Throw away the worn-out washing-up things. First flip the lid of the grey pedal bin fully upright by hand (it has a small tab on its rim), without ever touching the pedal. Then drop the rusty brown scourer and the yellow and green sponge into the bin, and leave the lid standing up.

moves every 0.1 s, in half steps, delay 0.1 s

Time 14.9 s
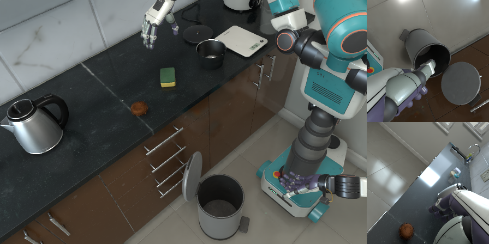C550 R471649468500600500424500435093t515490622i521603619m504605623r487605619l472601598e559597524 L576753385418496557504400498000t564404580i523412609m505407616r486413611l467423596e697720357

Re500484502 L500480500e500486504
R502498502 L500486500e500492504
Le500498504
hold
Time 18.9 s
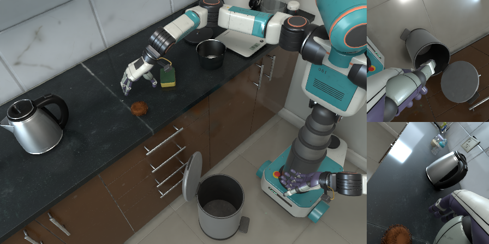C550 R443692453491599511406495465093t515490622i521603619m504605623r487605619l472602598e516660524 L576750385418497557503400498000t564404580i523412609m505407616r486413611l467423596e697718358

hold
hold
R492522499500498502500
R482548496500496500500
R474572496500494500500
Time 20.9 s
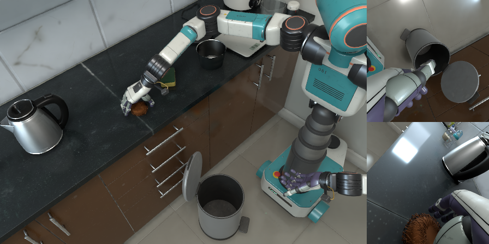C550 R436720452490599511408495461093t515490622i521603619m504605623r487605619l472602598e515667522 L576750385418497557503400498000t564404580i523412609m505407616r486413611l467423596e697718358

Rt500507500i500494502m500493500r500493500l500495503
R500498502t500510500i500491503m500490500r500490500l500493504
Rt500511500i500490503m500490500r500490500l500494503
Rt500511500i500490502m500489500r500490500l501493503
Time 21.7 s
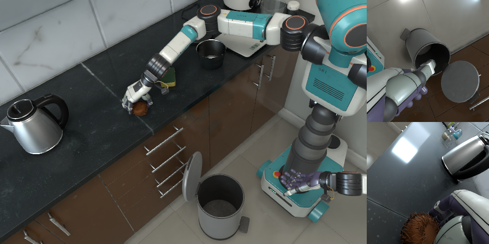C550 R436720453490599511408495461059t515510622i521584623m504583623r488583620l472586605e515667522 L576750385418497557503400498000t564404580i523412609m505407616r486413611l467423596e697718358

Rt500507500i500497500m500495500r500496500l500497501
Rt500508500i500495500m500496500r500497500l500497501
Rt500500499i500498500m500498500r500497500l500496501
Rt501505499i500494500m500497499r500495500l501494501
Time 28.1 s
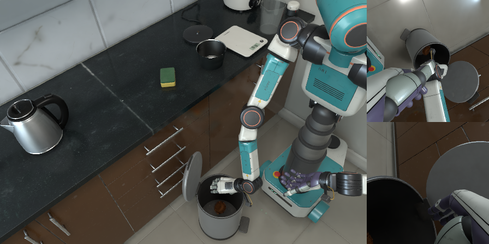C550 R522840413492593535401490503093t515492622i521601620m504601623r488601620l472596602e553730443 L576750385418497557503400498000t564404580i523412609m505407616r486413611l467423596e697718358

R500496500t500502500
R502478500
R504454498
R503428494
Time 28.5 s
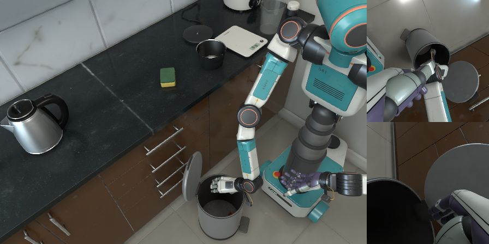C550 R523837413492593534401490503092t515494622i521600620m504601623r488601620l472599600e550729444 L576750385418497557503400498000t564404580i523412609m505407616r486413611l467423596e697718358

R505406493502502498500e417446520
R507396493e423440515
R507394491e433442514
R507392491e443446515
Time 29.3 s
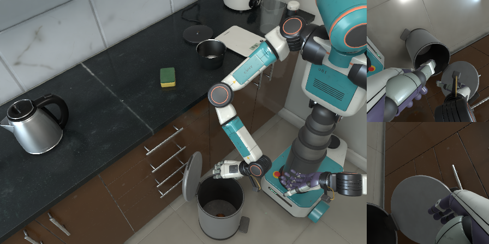C550 R526790410493594534400491503092t515494622i521600620m504601623r488601620l472599600e519703452 L576750385418497557503400498000t564404580i523412609m505407616r486413611l467423596e698718358

R507394489e469440495
R505394493e468418481
R506392495e471400471
R504390498504500498500e475388472
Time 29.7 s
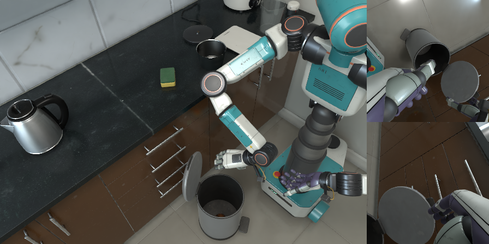C550 R527766408493594534400491504092t515494622i521600620m504601623r488601620l472599600e513686449 L576750385418497557503400498000t564404580i523412609m505407616r486413611l467423596e697718358

R502390500e481378474
R498392504e488372481
R495392511504500498500e494382499
R488394519504500496500e496388518
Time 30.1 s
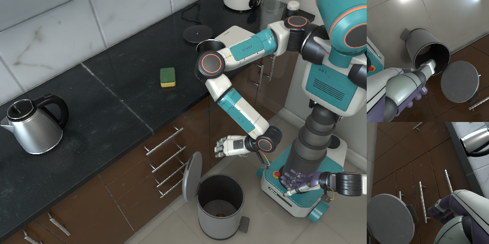C550 R527746409493593535400492503092t515494622i521600620m504601623r488601620l472599600e510666446 L576750385418497557503400498000t564404580i523412609m505407616r486413611l467423596e697718358

R482396526e495394537
R477400532504500496500e495412555 Le500500500
R472404541504500496500e493428575
R467414551504500496500e492444589
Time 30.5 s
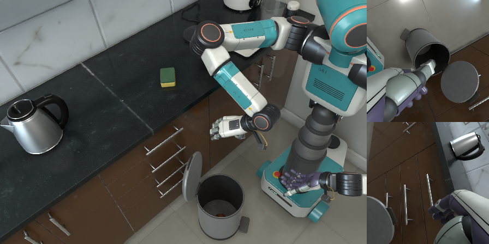C550 R523723415496593537400495503092t515494622i521600620m504601623r488601620l472599600e508644454 L576750385418497557503400498000t564404580i523412609m505407616r486413611l467423596e697718358

R459420558504500496500e495456601
R454428567504500496500e500466610
R451440573505500493500e505478616
R447450577505500493500
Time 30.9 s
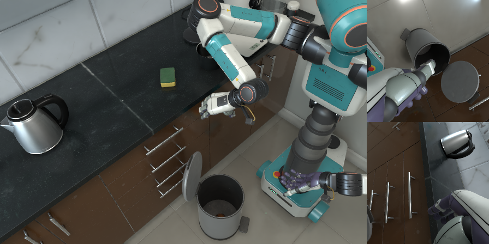C550 R514707429499592539400498502092t515494622i521600620m504601623r488601620l472599600e508634477 L576750385418497557503400498000t564404580i523412609m505407616r486413611l467423596e697718358

R445456579504500496500
R441464582504498496500
R440472584505498493500
R440480586506500495500
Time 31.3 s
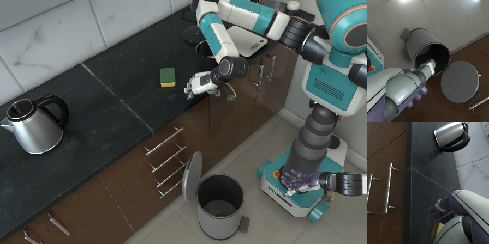C550 R500697449504591542400504501092t515494622i521600620m504601623r488601620l472599600e512637509 L576750385418497557503400498000t564404580i523412609m505407616r486413611l467423596e697718358

R440486586504500496500
R440490588504500496500
R438494588506500495500
R438494588506498495500
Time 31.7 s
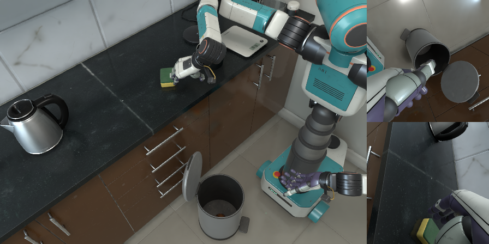C550 R486695468508589544400508502092t515494622i521600620m504601623r488601620l472599600e520649529 L576750385418497557503400498000t564404580i523412609m505407616r486413611l467423596e697718358

R440494586504498496500
R440496586504498496500
R442496584504498496500
R452496569504500496500
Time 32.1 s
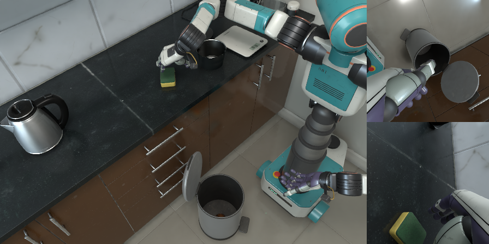C550 R474694485511588546401512501092t515494622i521600620m504601623r488601620l472599600e526657537 L576750385418497557503400498000t564404580i523412609m505407616r486413611l467423596e697718358

R465496552504500498500
R481496528
R493498509
hold
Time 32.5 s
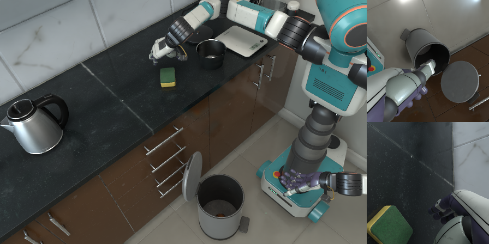C550 R468693495513587547401514501092t515494622i521600620m504601623r488601620l472599600e529661541 L576750385418497557503400498000t564404580i523412609m505407616r486413611l467423596e697718358

hold
hold
hold
L500500500
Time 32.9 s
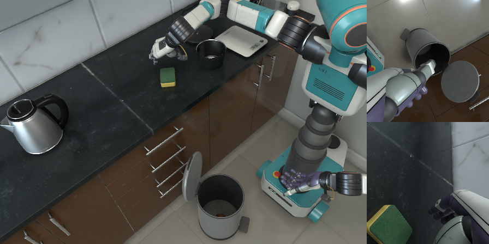C550 R468693495513587547401514501092t515494622i521600620m504601623r488601620l472599600e529661541 L576750385418497557503400498000t564404580i523412609m505407616r486413611l467423596e697718358

R499500494
R500498496
hold
hold
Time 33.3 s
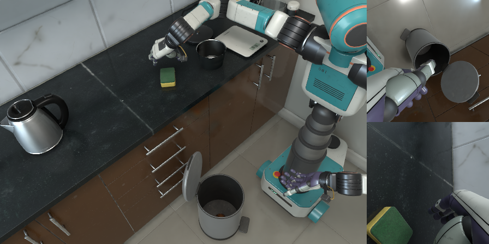C550 R467693494512587548401514501092t515494622i521600620m504601623r488601620l472599600e529661540 L576750385418497557503400498000t564404580i523412609m505407616r486413611l467423596e697718358

hold
R499522506498502500500
R493546513496502500500 L500500500
R489566515494502499500
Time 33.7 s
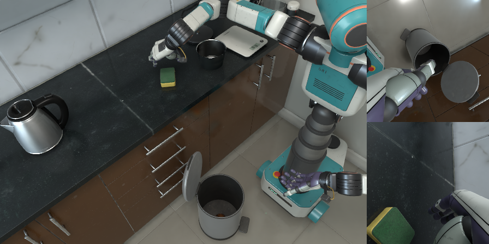C550 R467698495513588546401514501092t515494622i521600620m504601623r488601620l472599600e530662541 L576750385418497557503400498000t564404580i523412609m505407616r486413611l467423596e697718358

R487578515494504501500
R491574513496502500500
R497564510
R501552508
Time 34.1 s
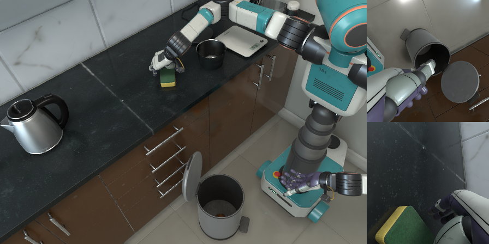C550 R465714497514589544401515502092t515494622i521600620m504601623r488601620l472599600e532665543 L576750385418497557503400498000t564404580i523412609m505407616r486413611l467423596e697718358

R503538506
R502520502
R502506500
hold
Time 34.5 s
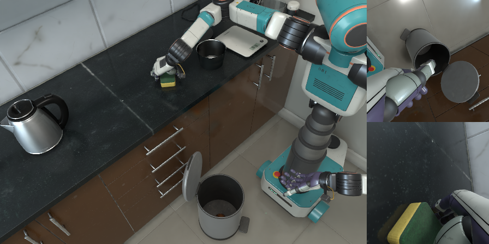C550 R465720498514589543401514502092t515494622i521600620m504601623r488601620l472599600e532665543 L576750385418497557503400498000t564404580i523412609m505407616r486413611l467423596e697718358

hold
hold
hold
R500500502i501499500
R500500504
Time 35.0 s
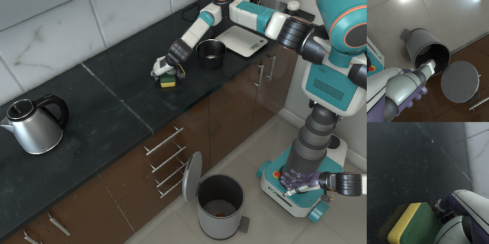C550 R465720498514589543401514502091t515494622i520600620m504601623r488601620l472599600e532665543 L576750385418497557503400498000t564404580i523412609m505407616r486413611l467423596e697718358

hold
L500498500
hold
hold
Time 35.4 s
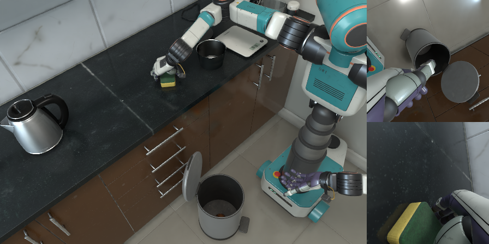C550 R465720498513589543401514502091t515494622i522600620m504601623r488601620l472599600e532665544 L576750385418497557503400498000t564404580i523412609m505407616r486413611l467423596e697718358

Rt500505500i500500501m500498499r500498500l500498501 L498500500
Rt500508500i500497501m500494499r500494500l500495502
Rt500511500i500494502m500491500r500491500l501493503
R502500500t500511500i500492502m500490500r500490500l501494503 L502498500
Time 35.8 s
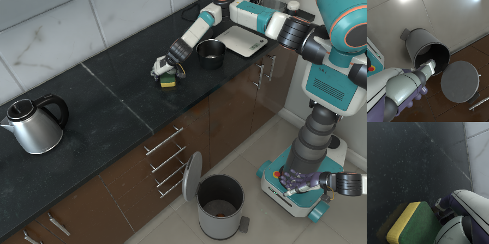C550 R465720498513589543401514502083t515500622i521600620m504597622r488597620l472595602e532665544 L575750385418497557503400498000t564404580i523412609m505407616r486413611l467423596e697718358

Rt500511500i500492502m500489500r500490499
Rt500508500i500490502m500489500r500490500l500495502
Rt500506500i500491501m500489500r500490500l500493502
Rt499506500i500490501m500489500r500490500l500491503
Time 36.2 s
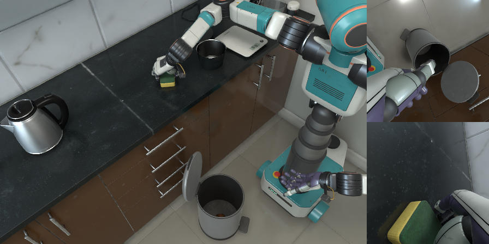C550 R465719498513589543401514502062t516511622i521591622m504584623r488583620l472587605e532665544 L576750385418497557503400498000t564404580i523412609m505407616r486413611l467423596e697718358

Ri500490501m500495500r500496500l500491502
Rt499507500i500491501m500495500r500495500l500493502
Rt499495500i501492501m500495500l500498501
Ri501495500l500498500
